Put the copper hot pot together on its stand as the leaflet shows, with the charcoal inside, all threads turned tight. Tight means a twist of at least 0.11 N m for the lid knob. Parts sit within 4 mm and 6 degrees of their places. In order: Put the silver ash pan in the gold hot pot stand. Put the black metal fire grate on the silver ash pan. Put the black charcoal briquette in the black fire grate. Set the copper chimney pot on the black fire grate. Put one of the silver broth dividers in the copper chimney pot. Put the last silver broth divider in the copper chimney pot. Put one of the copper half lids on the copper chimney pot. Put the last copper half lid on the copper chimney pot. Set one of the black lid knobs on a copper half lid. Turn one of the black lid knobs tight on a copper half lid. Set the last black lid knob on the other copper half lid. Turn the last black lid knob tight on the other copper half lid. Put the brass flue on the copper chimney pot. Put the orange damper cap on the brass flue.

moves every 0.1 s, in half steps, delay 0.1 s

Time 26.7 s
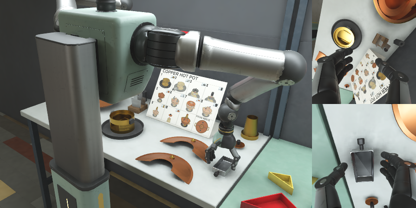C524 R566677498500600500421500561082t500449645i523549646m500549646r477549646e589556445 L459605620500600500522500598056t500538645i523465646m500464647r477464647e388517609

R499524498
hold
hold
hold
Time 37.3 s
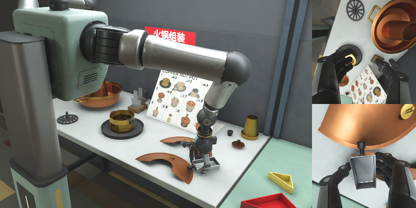C524 R544680501498600508473492596054t500463645i523534647m500535647r477535646e549556441 L415605624500600500518500598056t500538645i523465646m500464647r477464647e344517611

Rt500528492i500487497m500488497r500486498
Rt500529492i500486497m500486497r500485498
Rt500529491i500484497m500484497r500484497
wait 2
R499484498
R499468498
R498450501
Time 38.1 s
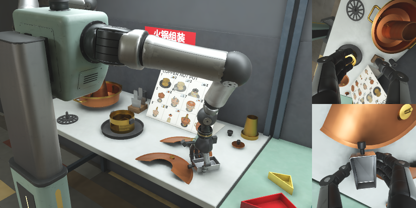C524 R545678501498600508473492596053t500464644i523534646m500535647r477535646e549556440 L415605625500600500518500598056t500538645i523465646m500464647r477464647e344517611

R497436499
R497444499e498476484
R497458499e499482492
R499478498
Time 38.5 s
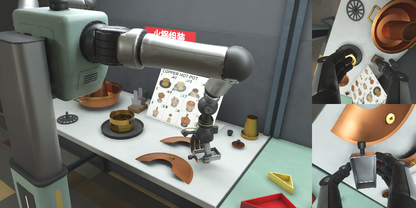C524 R544666501498600508473491596053t500464644i523534646m500535647r477535646e548551435 L415605624500600500518500598056t500538645i523465646m500464647r477464647e344517611

hold
hold
R498498501
B499501500
